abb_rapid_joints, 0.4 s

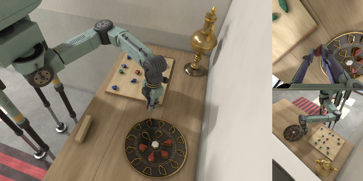R joints -70 97 84 101 -98 -95 88, 702 162 80, 0 0 -100, 87 -50 0, 21. Torso joints 603. Base. Camera 862 -341 794, -28 59 -76, 90 43 0
MoveAbsJ [-70.0,97.2,83.6,101.4,-98.4,-95.0,87.7], vmax, fine, tool0;
g_MoveTo 21.3;
Set_torso [603.1];
Set_base [0.0,0.0,0.0];

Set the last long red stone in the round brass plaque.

MoveAbsJ [-60.3,95.9,83.2,100.8,-97.2,-95.4,117.7], vmax, fine, tool0;
g_MoveTo 0.5;
